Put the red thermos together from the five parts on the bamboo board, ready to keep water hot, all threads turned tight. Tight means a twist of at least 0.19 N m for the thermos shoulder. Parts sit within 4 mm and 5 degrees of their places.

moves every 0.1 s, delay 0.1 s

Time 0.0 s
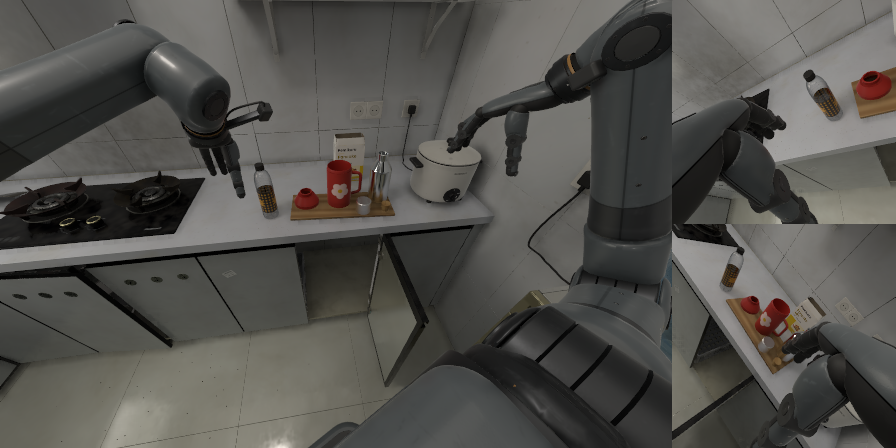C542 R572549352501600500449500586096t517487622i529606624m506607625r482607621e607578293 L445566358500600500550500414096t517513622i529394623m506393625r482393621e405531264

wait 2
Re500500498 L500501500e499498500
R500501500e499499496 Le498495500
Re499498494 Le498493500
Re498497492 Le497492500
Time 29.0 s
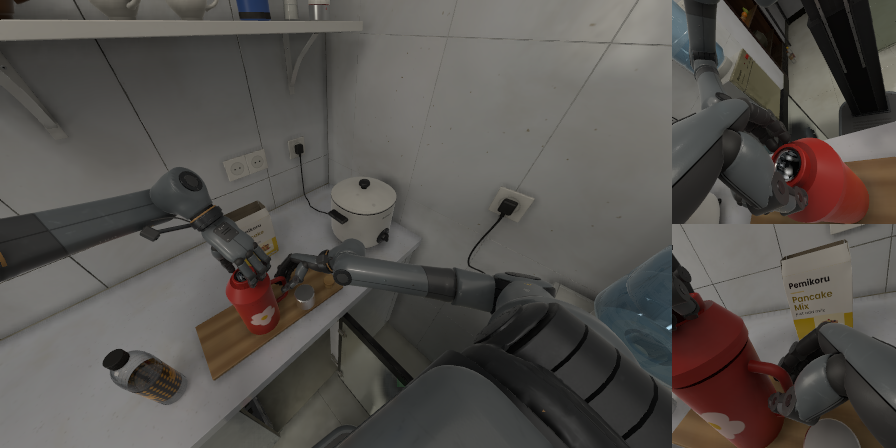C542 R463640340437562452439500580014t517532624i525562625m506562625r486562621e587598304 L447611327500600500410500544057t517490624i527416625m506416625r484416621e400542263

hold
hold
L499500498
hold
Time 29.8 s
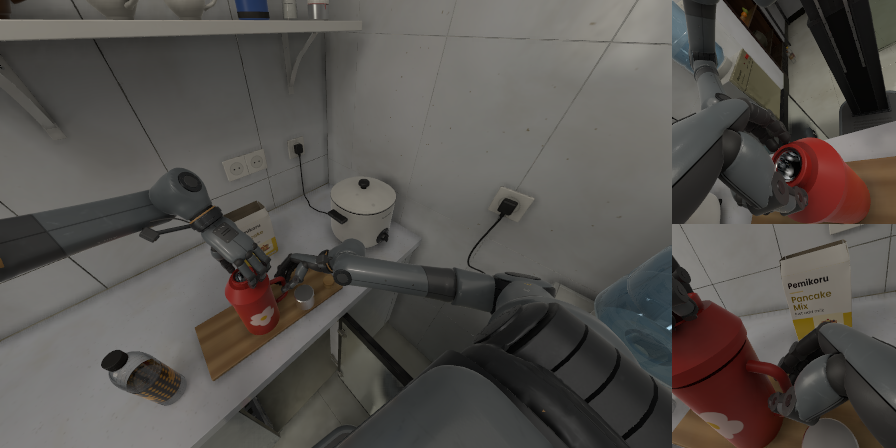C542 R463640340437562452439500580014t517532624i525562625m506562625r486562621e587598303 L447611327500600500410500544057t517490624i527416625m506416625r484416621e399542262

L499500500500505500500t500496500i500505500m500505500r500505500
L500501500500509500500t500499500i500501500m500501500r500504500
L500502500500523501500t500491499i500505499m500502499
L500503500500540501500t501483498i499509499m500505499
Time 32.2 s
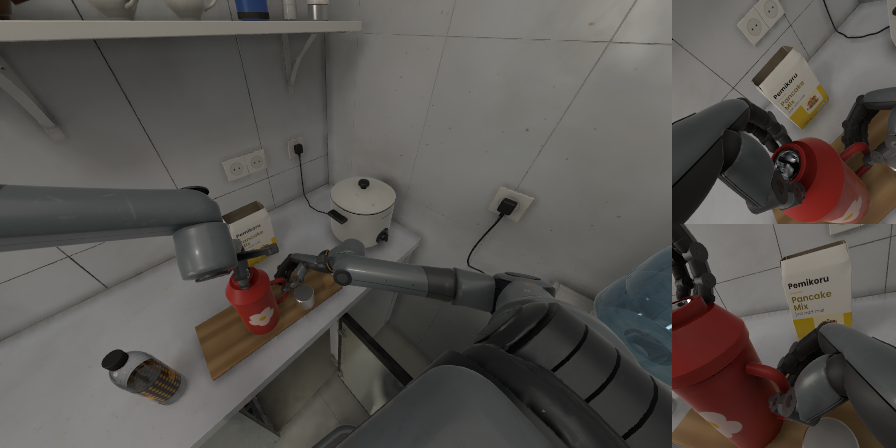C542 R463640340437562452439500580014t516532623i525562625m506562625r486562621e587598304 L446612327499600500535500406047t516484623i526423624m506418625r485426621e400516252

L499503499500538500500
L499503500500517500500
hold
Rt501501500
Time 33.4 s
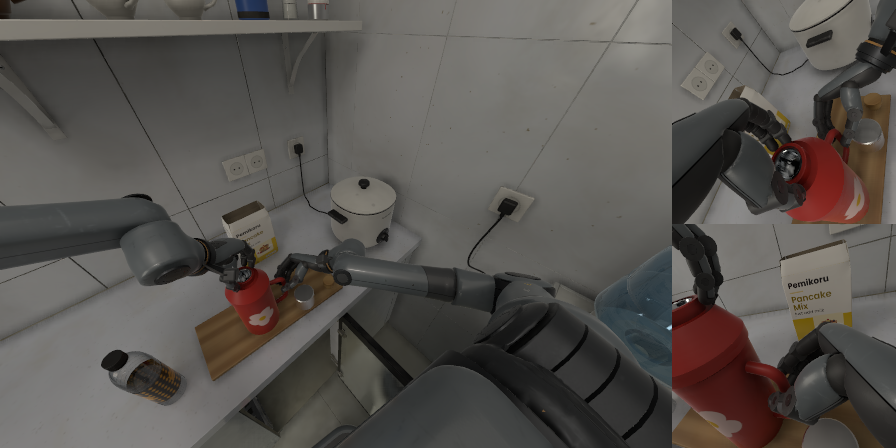C542 R463640340437562452439500580014t517532624i525562625m506562625r486562621e587598303 L446611327500600500494500400052t516486623i527420624m506415625r485424621e393519244

L501498501501450500500m500501500
L501499500500444500500t500502500m500503500r500495500
L501500500500441500500i500499500r500495500
L501501500499440500500
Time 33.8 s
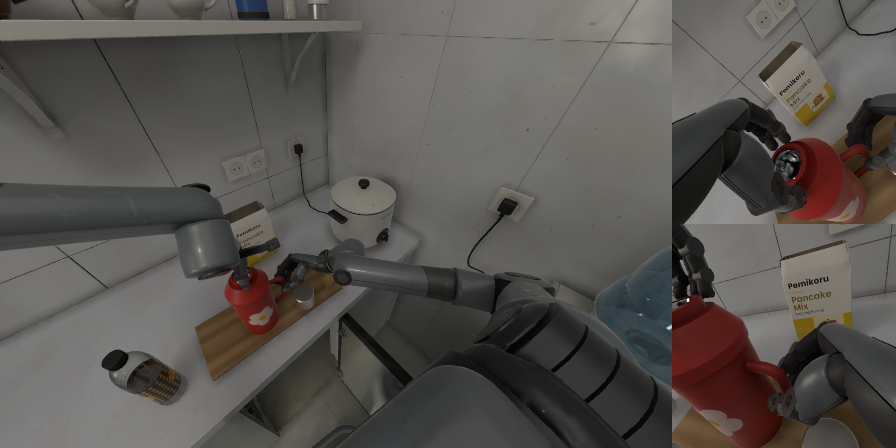C542 R463640340437562452439500580015t517531624i525562625m506562625r486562621e587598303 L446611327501600500560500420056t516488623i527417624m506415625r484420621e403516256

L501500499499440500500
L501500499499441500500
L501500499499441500500
L500501499499441500500
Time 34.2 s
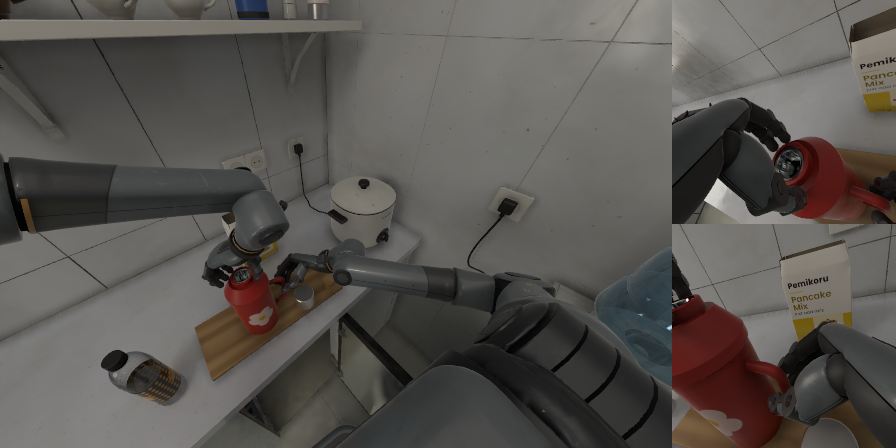C542 R463640340437562452439500580015t517531624i525562625m506562625r486562621e587598303 L446610327500600501600500496057t516489623i527417625m506416625r484417621e416523268

L500501500500441500500e515526515
L500501500500441500500e510523510
L500500500500441499500
L499500500500442499500
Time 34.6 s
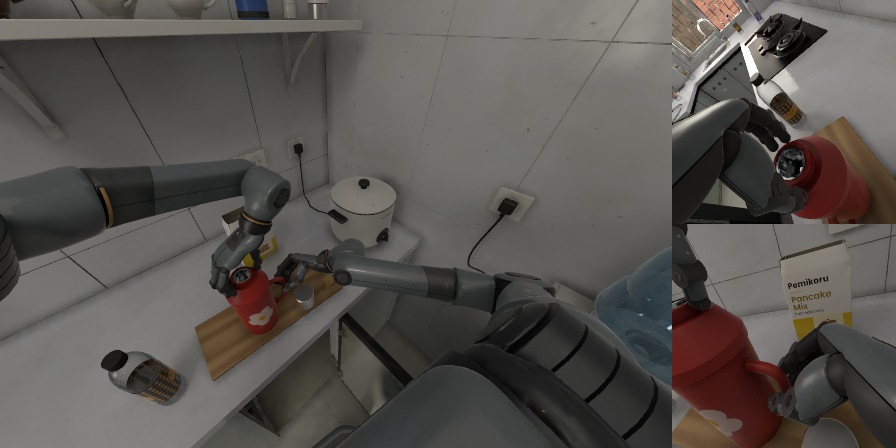C542 R463640340437562452439500580015t517531624i525562625m506562625r486562621e587598303 L446611326500600500567500575057t516489623i527417625m506416625r484417621e422534275

L498501500500442500500
L498501500500441500500
L499501499500441500500
L499502499500441500500e463506479
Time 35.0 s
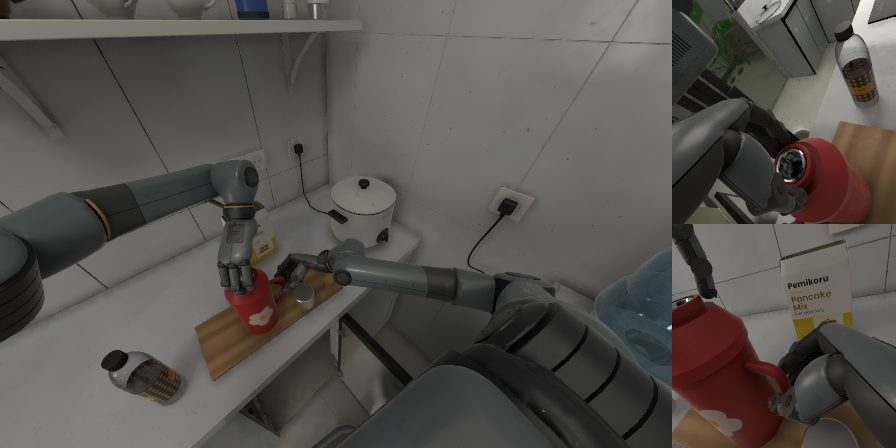C542 R463640340437562452439500580015t517531624i525562625m506562625r486562621e587598303 L447611327500600500486500599057t516489623i527417625m506416625r484417621e417544274

L499502499501441499500
L499502500501445499500
L499501499500465499500
hold
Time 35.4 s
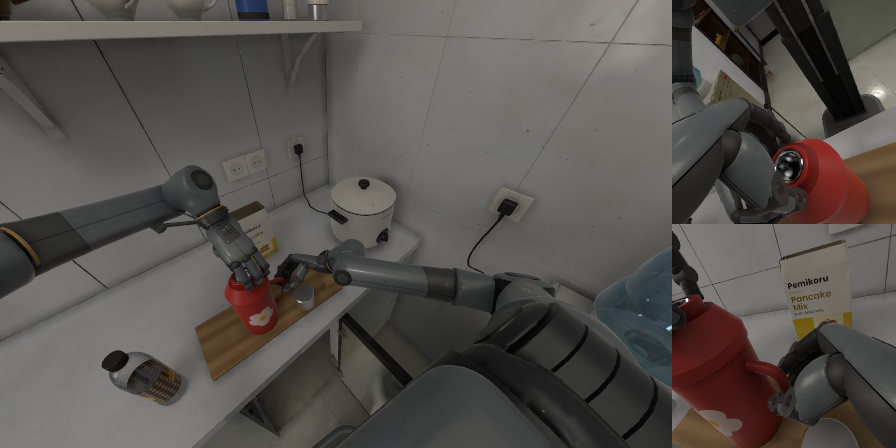C542 R463641340437562452439500580015t517531624i525562625m506562625r486562621e587598303 L446612327500600500416500554057t516490623i527417625m506416625r484417621e401546264

L501500500501498500500
L502500501
hold
hold
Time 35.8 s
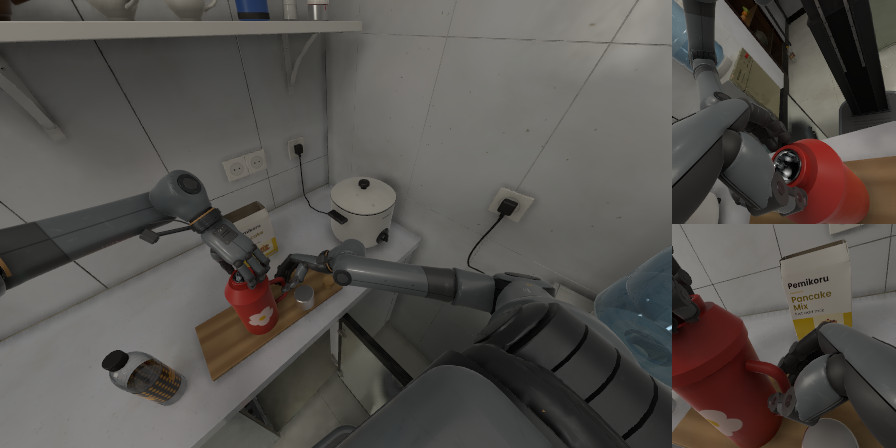C542 R463641340437562452439500580015t517531624i525562625m506562625r486562621e587598303 L446612326500600500410500544057t516490623i527417625m506416625r484417621e398546261

hold
L499500500500501500500t500494500i499505500m500506500r500505500
L498500501500502500500m500510500
L498501502500505500500i500505500m500505500r500505500
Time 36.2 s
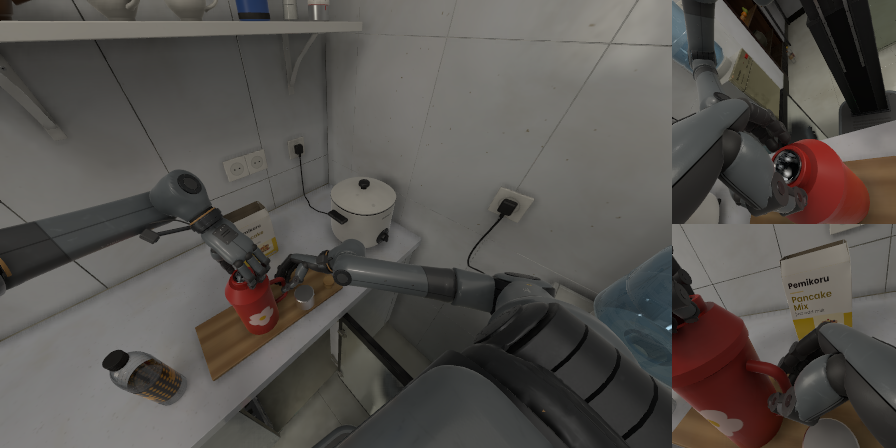C542 R463641340437562452439500580015t517531624i525562625m506562625r486562621e587598303 L446612327500600500410500545055t516489623i527418625m506417625r484417621e398546262

L499501501500508500500t500501500i500505500m500501499r500505500
L499504500500520501500i500505500r500505500
L500505500500537501500t500494500i500502500m500503499
L500507501500549501500t501481498i499508499m500506499
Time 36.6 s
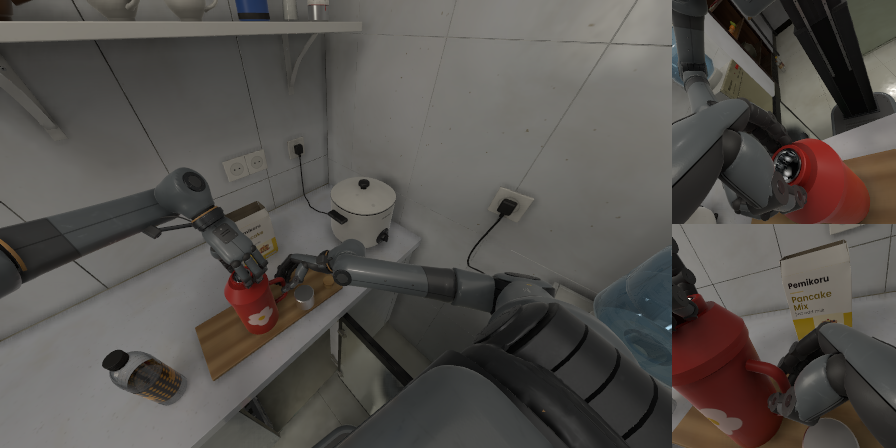C542 R463641340437562452439500580015t517531624i525562625m506562625r486562621e587598304 L446612327501600500419500558051t517488623i526423625m506419625r485424621e402547265

L500507501501553501500t502470494i499514497m500509498r500501500
L500507501501553501500t502468493i499516497m500511498
L501507500501554501500t502468492i499517497m500512498r500502500
L501507500501554501500t503468492m500513497
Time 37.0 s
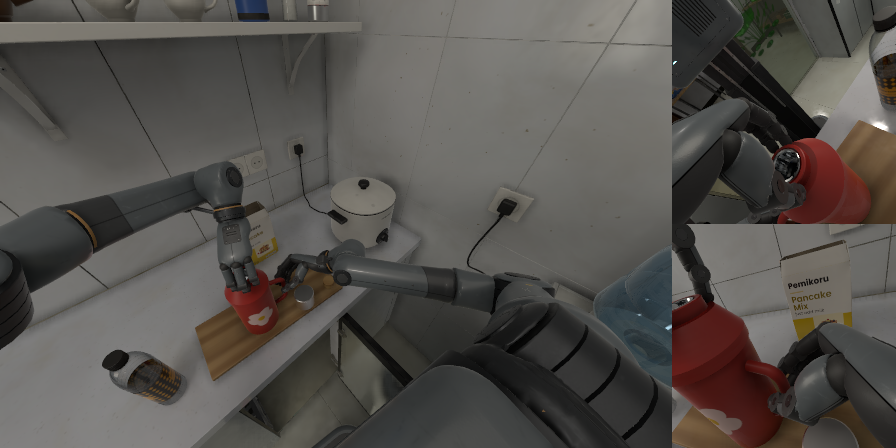C542 R463641340437562452439500580015t517531624i525562625m506562625r486562621e586598303 L445612327501600500479501598047t517485623i526425624m506419624r485426621e416546274

L501507500501554501500
L501507500501554501500
Rt500501500 L501507500502554500500
L500507500501554499500
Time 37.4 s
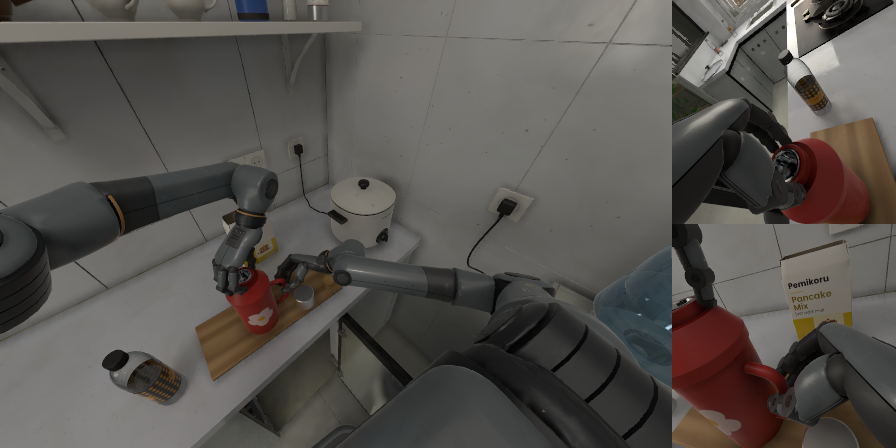C542 R463641340437562452439500580015t517530624i525562625m506562625r486562621e586598303 L445612327499600499554501584047t516485623i526425624m506419625r485428621e422538276

Rt499502500 L500507499500554499500
L500506499500554499500
Rt500503499 L500507499500554499500
L500507499500553499500
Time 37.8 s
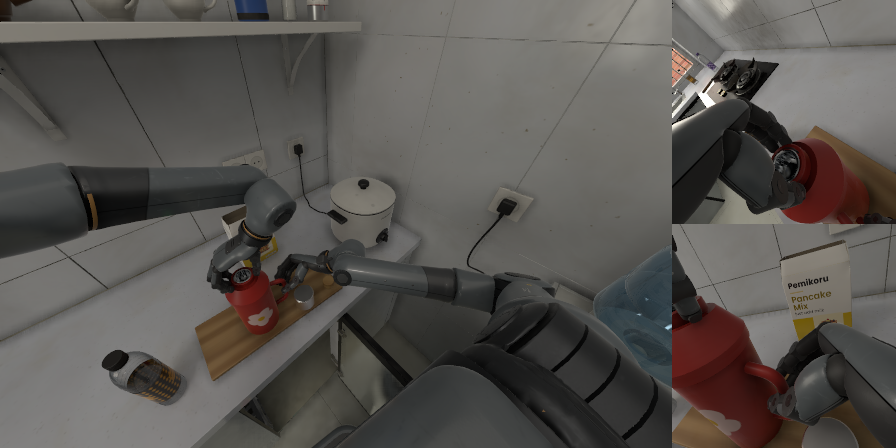C542 R463641340437562452439500580015t517530624i525562625m506562625r486562621e586598303 L445612328499600500598501521047t517484623i526424624m506418624r485428621e419528272

L499507498500554499500
L499507498499554499500
L499507498499553499500
L499507498499547499500
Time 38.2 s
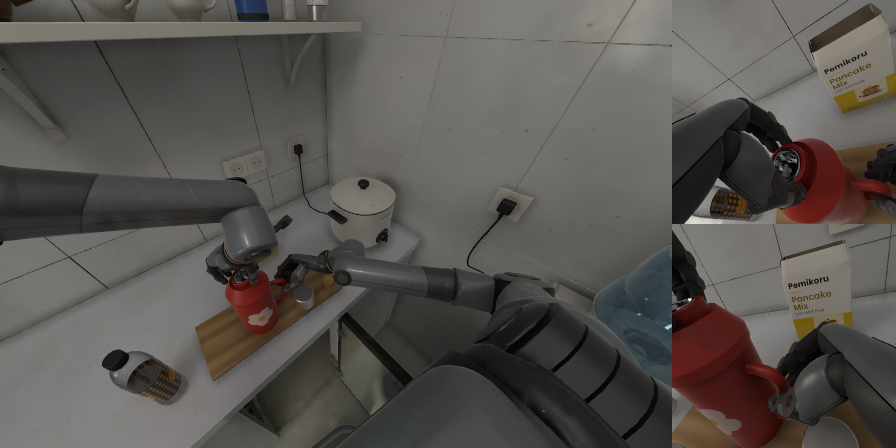C542 R463641340437562452439500580014t517531624i525562625m506562625r486562621e586598304 L445613328499600501584501446047t516484623i526424624m506418624r485428621e409520263

L498507498499535499500
L498508499499526499500
L499508499499523500500t502472493i499517497m500507499
L499508499499523500500t501473494i499516497m500506499
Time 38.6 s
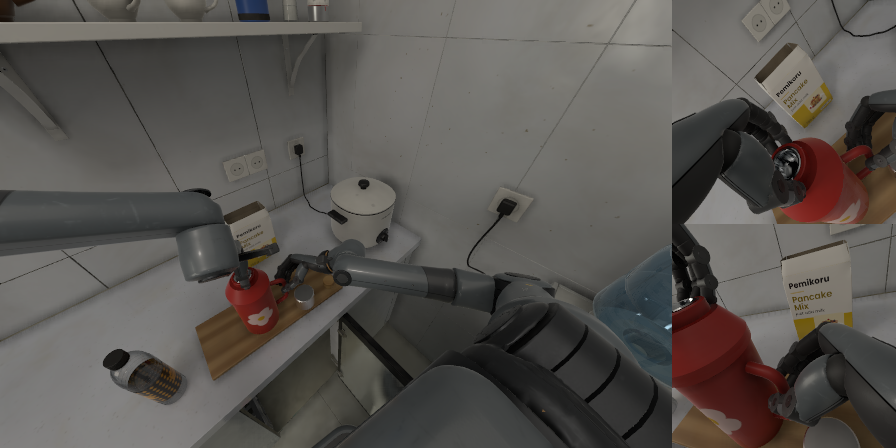C542 R463641340437562452439500580015t517531624i525562625m506562625r486562621e587598304 L446613328500600501544501410044t518483623i526423625m506423624r485428621e400518254

L499508499499523500500t501475494i499515497
Rt500503499 L499509499499520500500t500477495m500506499
L499508499499514500500t499478495i499514497
L500501502500499500500t497477495i499517497
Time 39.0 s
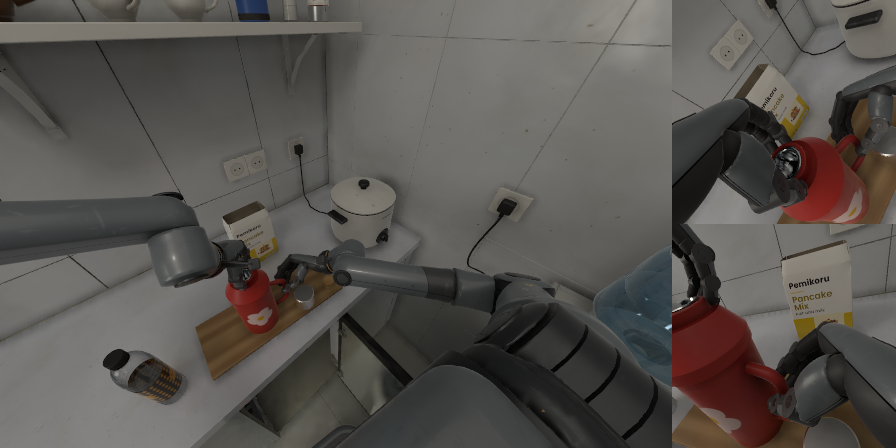C542 R463641340437562452439500580016t517530624i525562625m506562625r486562621e587598304 L446613328500600501516501401044t521483623i526422625m506423624r485428621e395519249

Rt500505499 Lt495477495
R500501501t500506499 L500501501500499500500
R500500500 L500501499
Rt500506499
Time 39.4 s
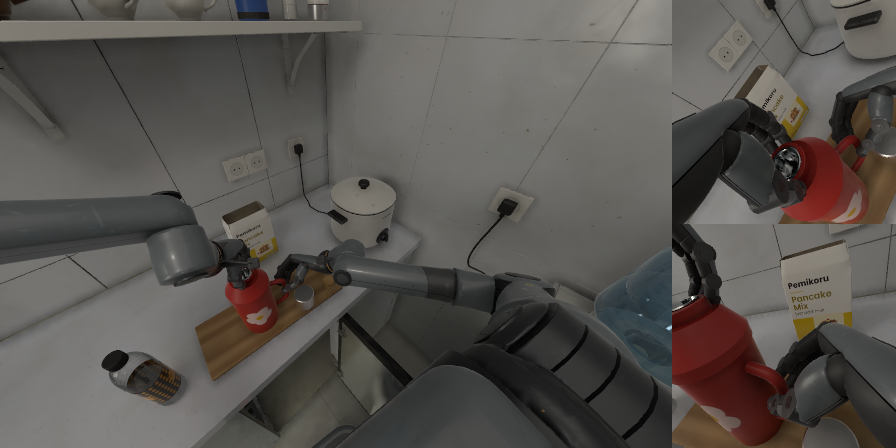C542 R463641340437562452439500580016t517530624i525562625m506562625r486562621e587598303 L445613328500600501517501401044t518482623i526422625m506422624r485428621e395519248

Rt500504499i500501500m500501500r500502500 Lt498480496i499516497
Rt500498500i501507500m500507500r499507500 Lt499491499i500507500m500503500
R501500500t500490500i501512500m500512500r499512500 Lt500501500i500499500m500501500
R502500499t500482499i502516500m500516500r499512500 L501500499500502500500t500501500m500499500r500499500
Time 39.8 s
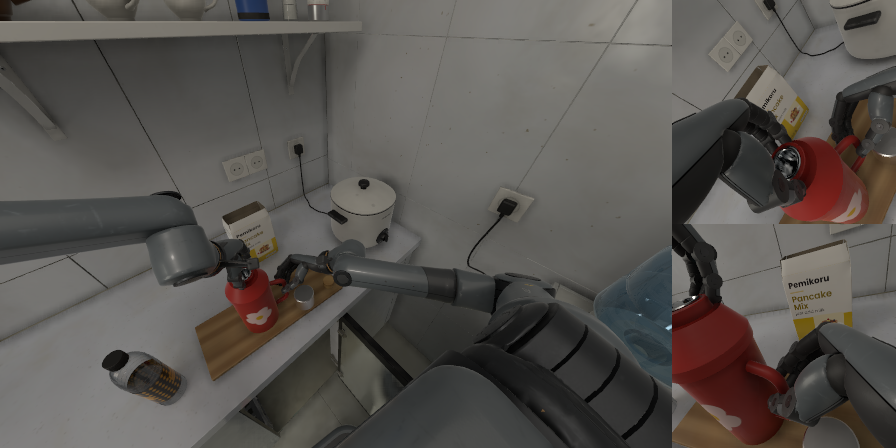C542 R463641340437562452439500580018t517530624i525564625m506564625r486564621e587598303 L445613328500600501517501401044t518482623i526422625m506422624r485428621e395519248

R503501498t500478499i502516500m500516500r499515500 Lt500501500i500498500m500498500r500498500
R511501504t500486500r499512500 L503491500t500501500i500498500m500497500r500497500
R521500514500500499500t500494500 L508479501t500503500i500497500m500496500r500495500
R529501520507494495500 L523474504t499510500i501491500m500490500r499486500
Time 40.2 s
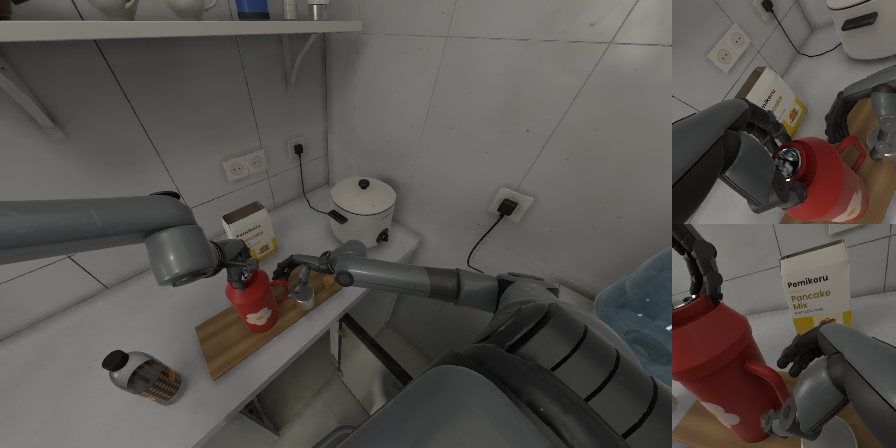C542 R465641340437562452439500580057t517509623i527583625m506583625r484582622e589596303 L446611328500600501515501401049t519485624i527419625m506419625r485426621e395519248

R533503520516485490500 L540478506t499515500i501487500m500486500r499484500
R531505517522480487500 L548495504499499500500t499515500i501487500m500487500r498483500
R526506513523479486500 L547516499t499510500i501493500m500493500
R522506509524479486500 L538533492500499500500e527509530
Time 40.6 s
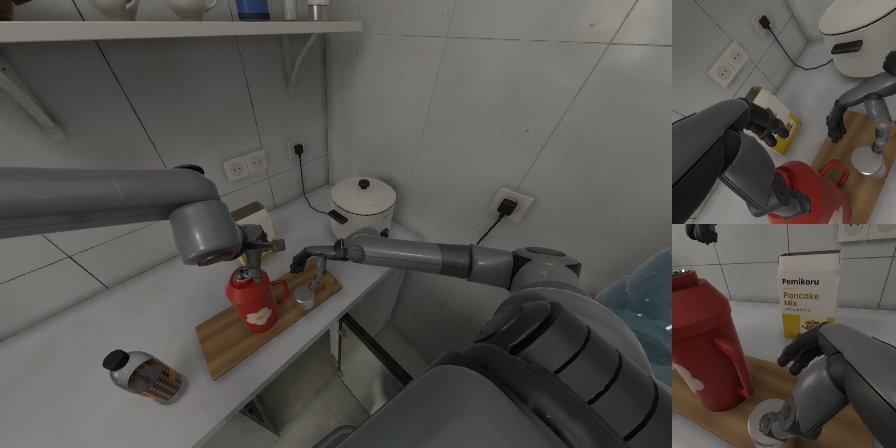C542 R478643348454578457426494567059t517509623i527584625m506584625r484585621e592584309 L460604329500600500516500401076t518498624i528407625m506406625r483409621e402515254

R520506508524478486500 L527543487e523514527
R520507507524478486500 L520549484
R521508507524479486500 L517550483500499499500
R519510505520482488500 L516551484r500499500
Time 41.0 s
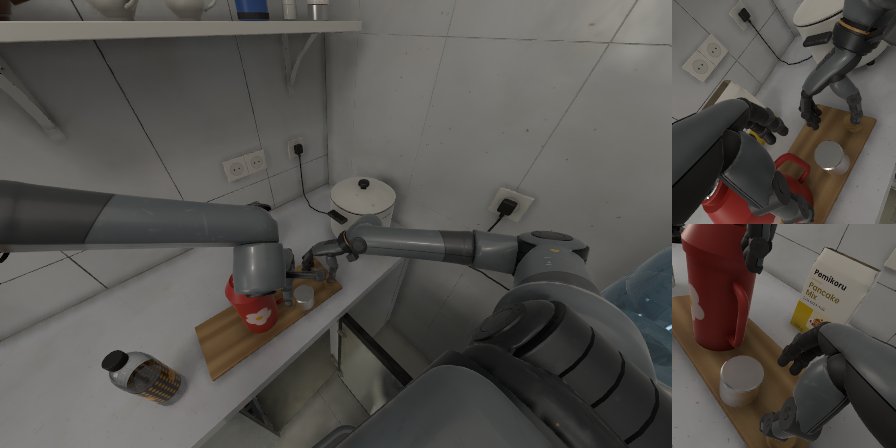C542 R488646353483596478408493538059t517509623i527584625m506584625r484585621e593578312 L473621325500600500517500401083t517503624i528404625m506404625r483404621e412521266

R514512504515486490500 L515550484
R508510502509492494500 L514544486
R503504501 L511536488500499501500
L506522492
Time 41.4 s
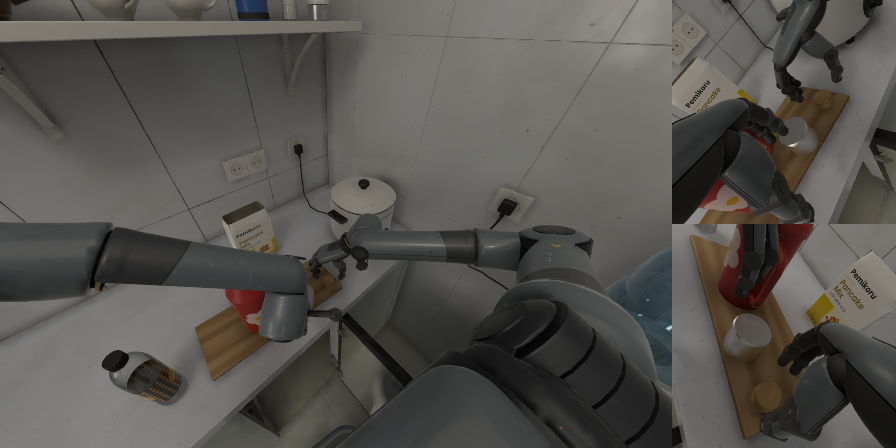C542 R495651355500600499401500517059t517509623i527584625m506584625r484585621e593576312 L480641318500600500518500402083t517503624i528404625m506404625r483403621e419535274

R500500500500500500500 L502508497
L500501499
hold
Rt500503500i500499500m500499500r500499500
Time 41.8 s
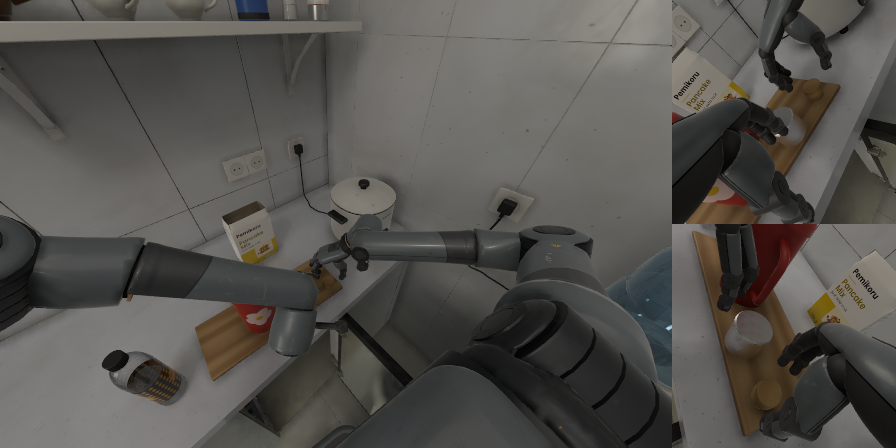C542 R496651355500600500401500516059t517509623i527584625m506584625r484585621e593576312 L482647316500600500519500402083t517503624i528404625m506404625r483403621e421539276

R499507499t500508500i499493500m500493500r501494500
R498517499t500513500i499488500m500488500r501488500
R498519499t500512500i499488500m500488500r501488499
R499514500t500510500i499488500m500487500r501488499
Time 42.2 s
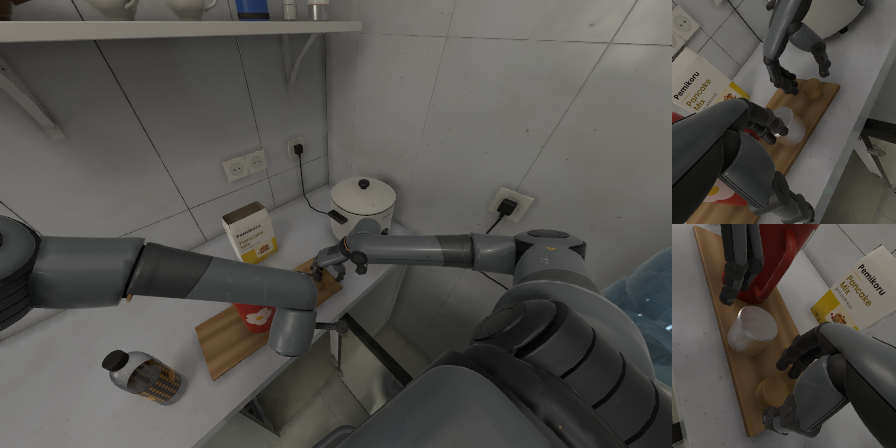C542 R495655355500600500401500516041t517518623i526576625m506576625r485576622e593578312 L482647316500600500519500402083t517503624i528404625m506404625r483403621e421539276

R499507500t500509500i499489500m500489500r501489500
R500503500t500499500i500499500m500499500r501495500 L500500500
Rt501516496i499493498m500497498r500497500
Rt503531490i499485495m500493496
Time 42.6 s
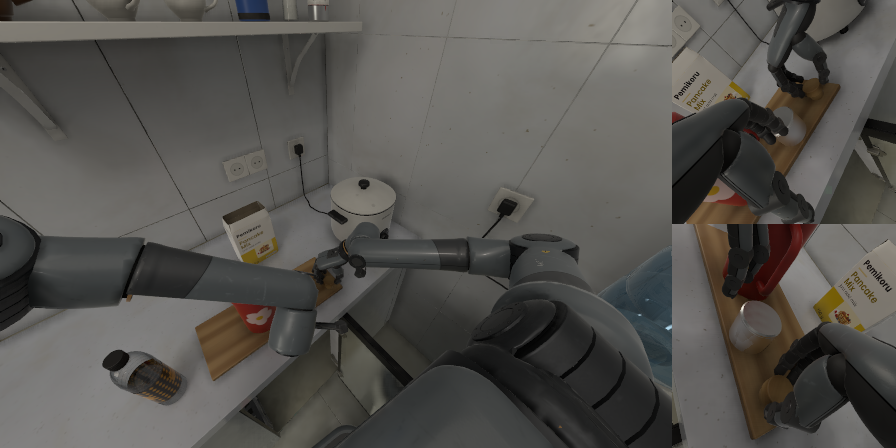C542 R495658355500600500401500516033t517520624i526569625m506569626r486565621e592580312 L482647316500600500519500402083t517503624i528404625m506404625r483403621e422539276

Rt504538485i498480492m500490495
Rm500489496
R499495499t505537485i498476492m500485495r500497500
R497486498t506536486m500484495
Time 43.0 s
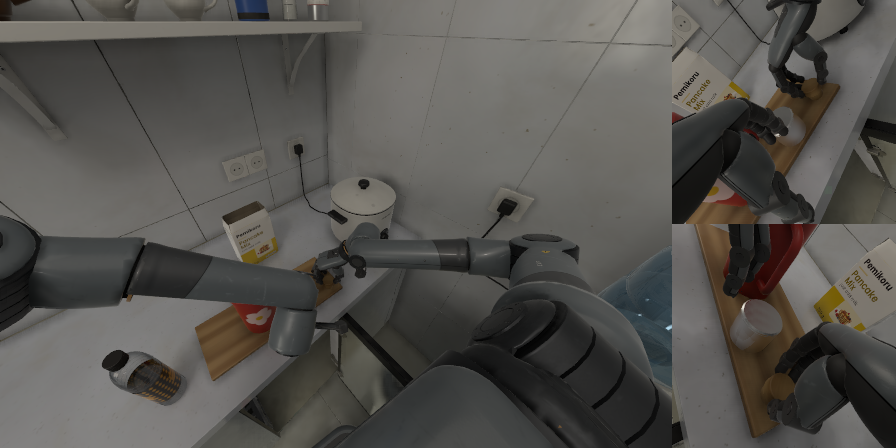C542 R495658355500600500401500516029t515525623i526570624m506571625r486565621e591580312 L482647316500600500519500402083t517503624i528404625m506404625r483403621e421539276

R490474495t506531489i498478494m500485496
R482465491t505525492i499482495m500487496
R477459488
R475457487
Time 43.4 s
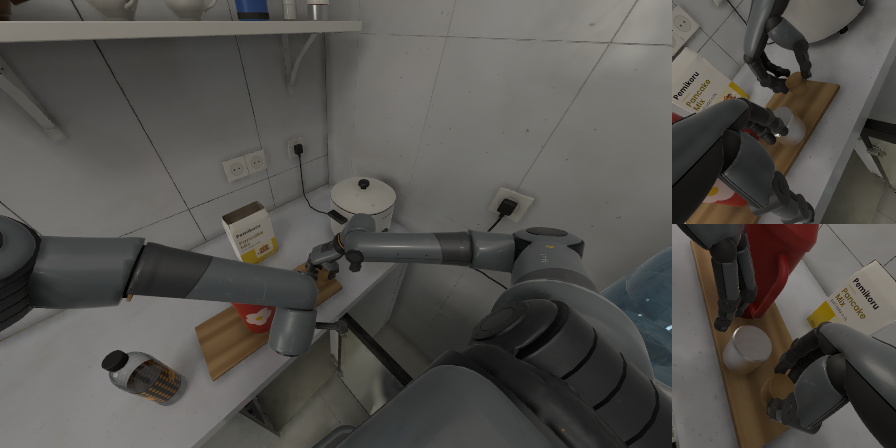C542 R489646352500600500401500516029t516524623i526570625m506570625r486562621e592578313 L481647316500600500519500402083t517503624i528404625m506404625r483403621e421539276

R474457487m500488496
R474456487
R474456487
R474457487
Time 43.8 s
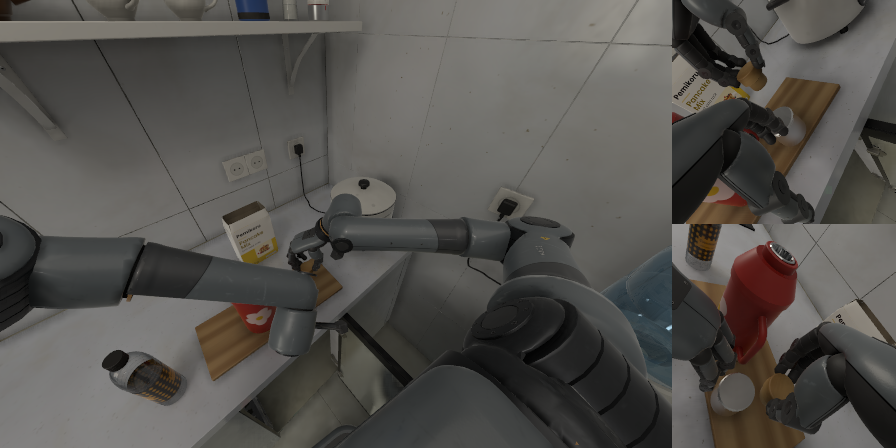C542 R479627347500600500401500516029t517524623i526570625m506570625r486562621e588575317 L482647316500600500519500402083t517503624i528404625m506404625r483403621e421539276

R473457486
R472458486
R470461484
R467465482
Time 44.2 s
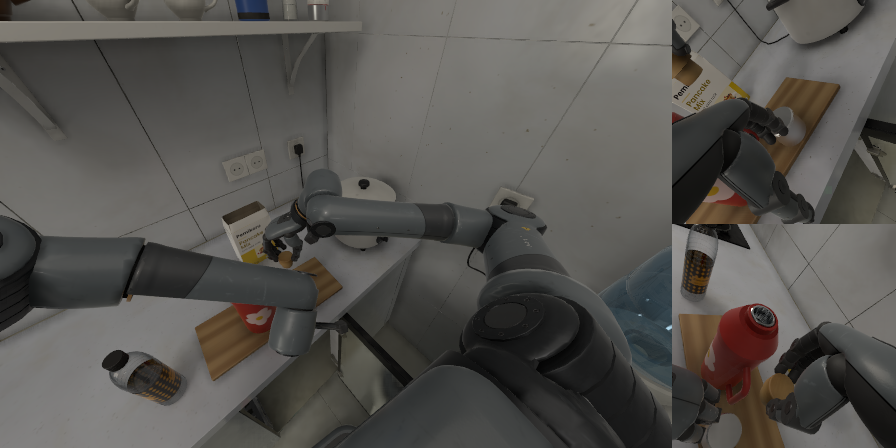C542 R467609341500600500401500516029t517524623i526570625m506570625r486562621e580574323 L482647316500600500519500402083t517503624i528404625m506404625r483403621e421539276

R462474479
R459485476
R463496478
R472504483
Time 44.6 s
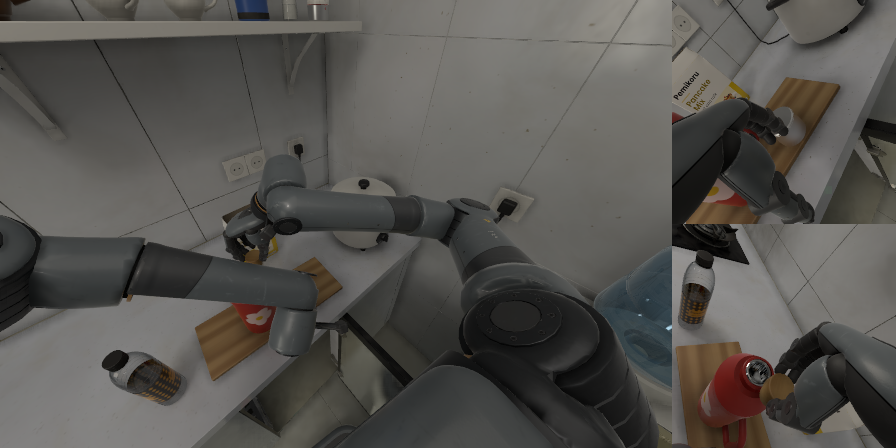C542 R451600332500600499401500516029t517524623i526570625m506570625r486562621e563575330 L482647316500600500519500402083t517503624i528404625m506404625r483403621e422539276

R484506490t504527492
R495503496t504526492
hold
hold
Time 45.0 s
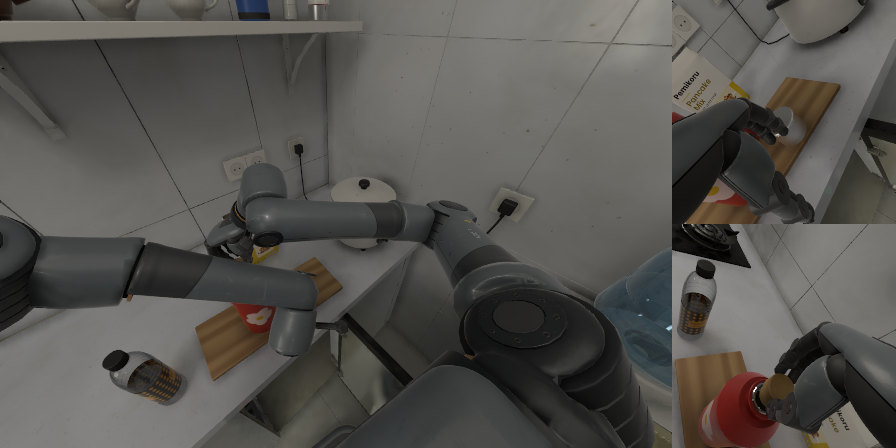C542 R445602328500600499401500516030t517524623i526570625m506570625r486562621e555577332 L482647316500600500519500402083t517503624i528404625m506404625r483403621e422539276

R500500500501500500500
R499501501501496500500
R499502501500490500500
R500503501500487500500e502496501
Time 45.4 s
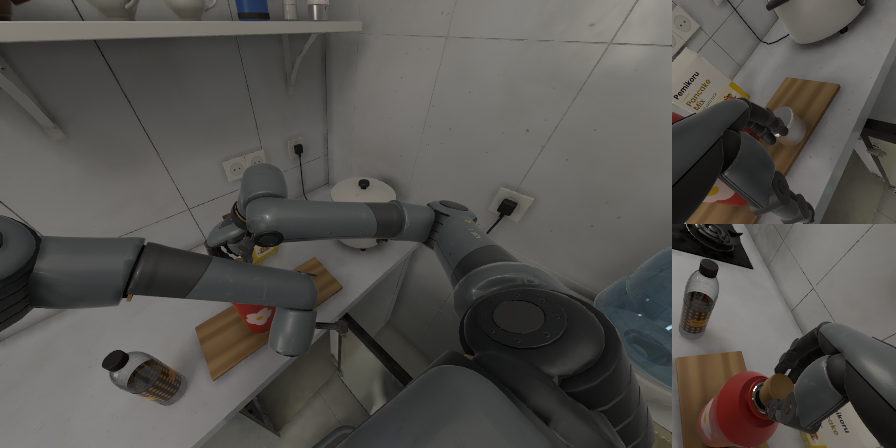C542 R445602329500600500401500512029t517524623i526570625m506570625r486562621e555577332 L482647316500600500519500402083t517503624i528404625m506404625r483403621e422539276

R501505501500486500500t504527491
R501506500499490500500t504529490i498480494m500487496
R500505500t504527492i498482495m500488496
R499506500500499500500t504526492
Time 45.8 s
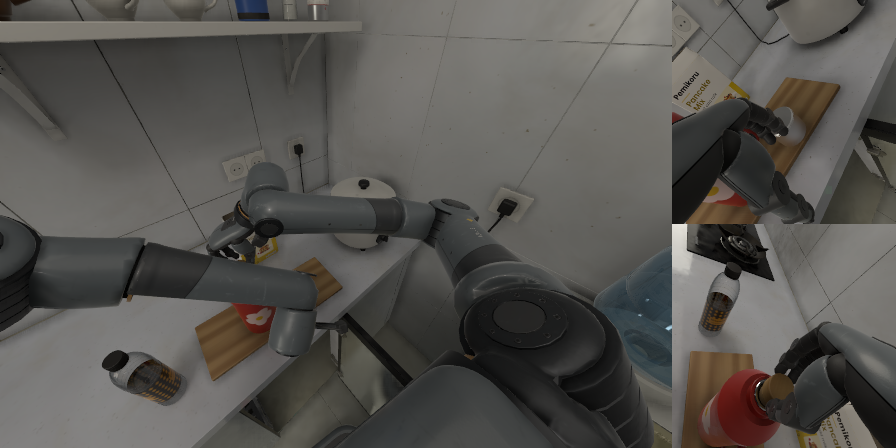C542 R445604329500600500400500496029t517524623i526569625m506570625r486562621e556576332 L482647316500600500519500402083t517503624i528404625m506404625r483403621e421539276

R500507500t504529491i498481494m500488496
R500509500t504533488i498478493m500487495
R500510501t505537486i498476492m500486495
R500511501t505537485
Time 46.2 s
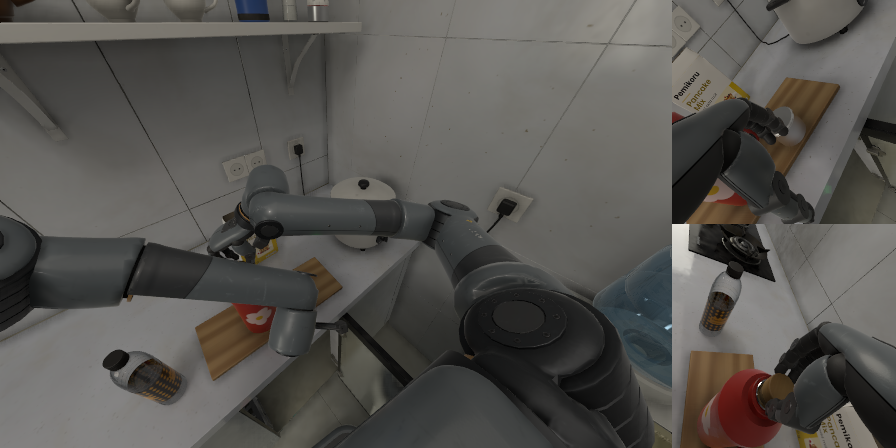C542 R444605329499600500400499495029t517524623i526569625m506570625r486562621e556577332 L481647316500600500519500402083t517503624i528404625m506404625r483403621e421539276

R500513500
R500514501
R501516501
R500517501
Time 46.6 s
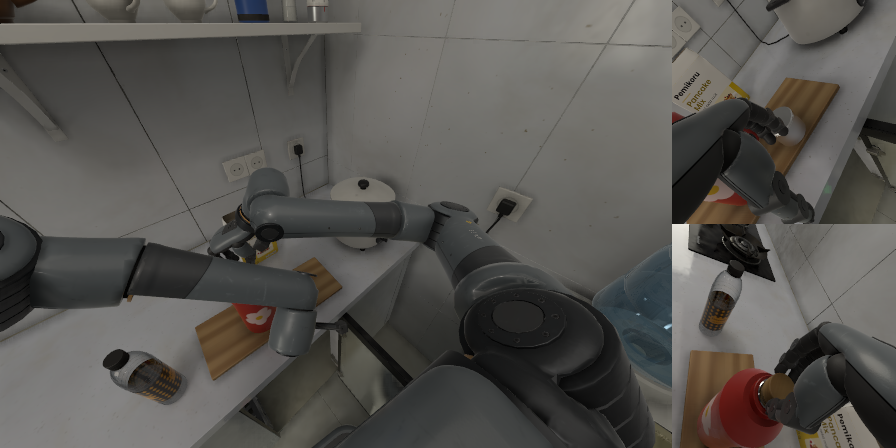C542 R444606329499600501400499495029t517524623i526569625m506570625r486562621e555578332 L481647316500600500519500402083t517503624i528404625m506404625r483403621e421540277

R500517502
R500518502
R501519502
R501519501
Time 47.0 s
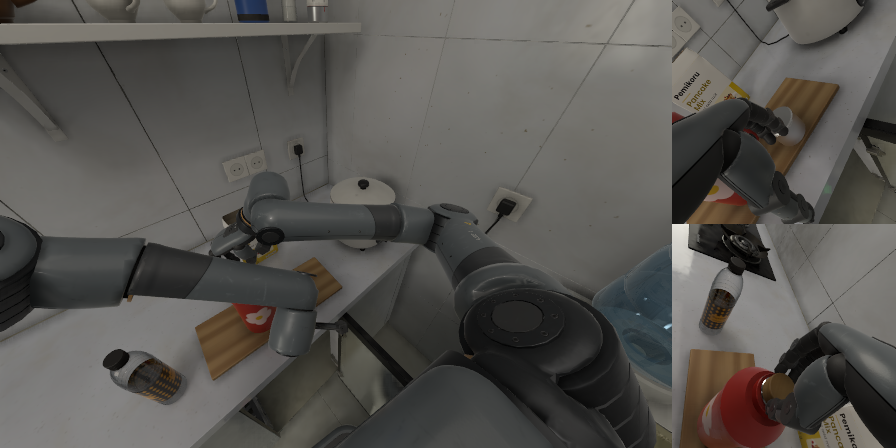C542 R444608329498600501400498495029t517524623i526569625m506569625r486562621e556578332 L481647316500600500519500402083t517503624i528404625m506404625r483403621e421540277

R501521501
R500523502
R498502503500500500500
R500501502499500498500
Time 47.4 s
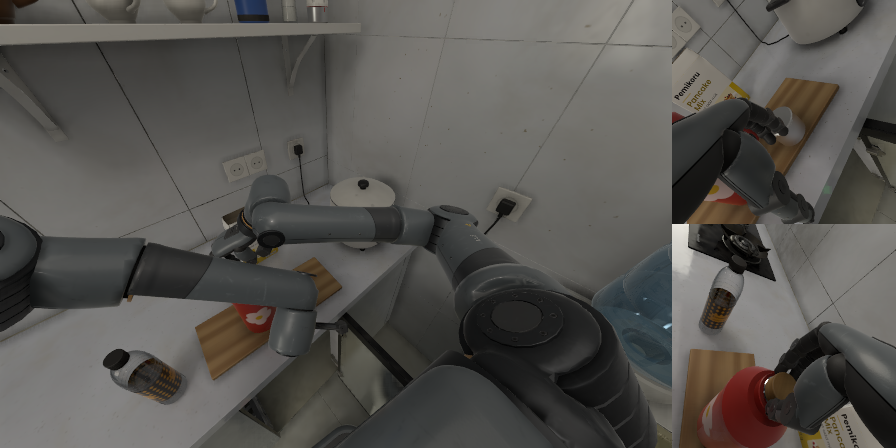C542 R444609329498600501400498495029t517524623i525568624m506570624r486562621e556579332 L481647316500600500519500402083t517503624i528404625m506404625r483403621e421540277

hold
hold
hold
hold
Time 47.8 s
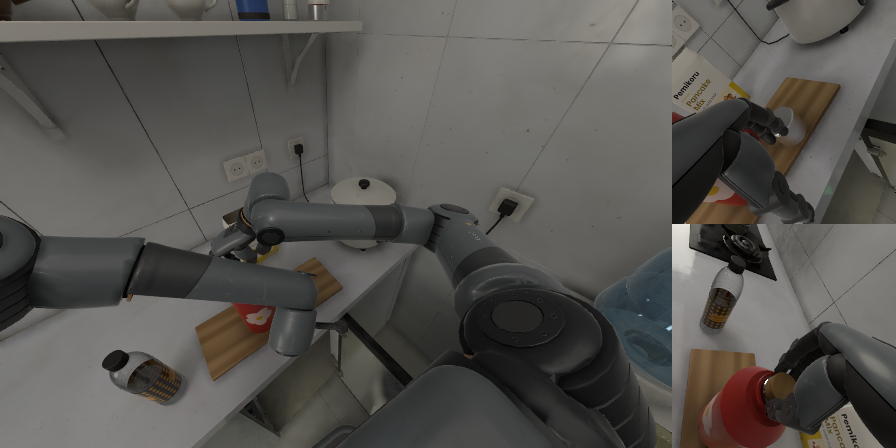C542 R444609329499600500400499495029t517524623i525568625m506570625r486562621e556579331 L482647316500600500519500402083t517503624i528404625m506404625r483403621e421539276

hold
R501500501
R501498500500501498500
hold
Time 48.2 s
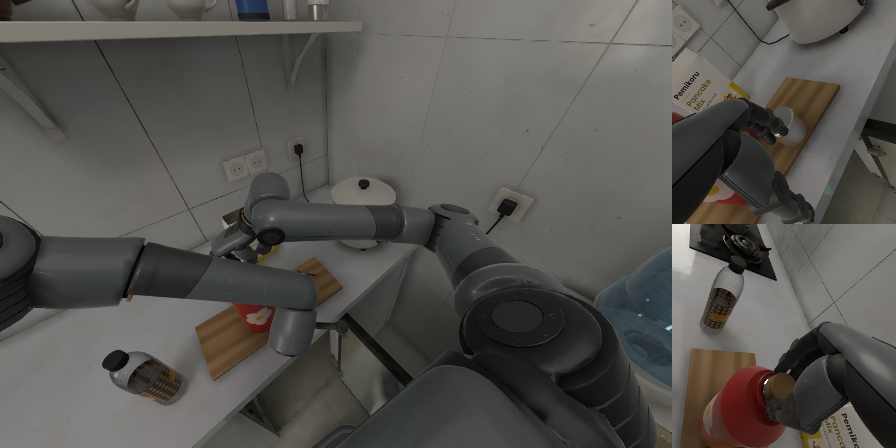C542 R445609329499600500400499495029t517524623i525568625m506570625r486562621e557579331 L482647316500600500519500402083t517503624i528404625m506404625r483403621e422539276

R500498500t503531489i498481494m500488496
Rt503527492i499484495m500489497
Rt503529491i499483495
Rt504534487i498479493m500486495
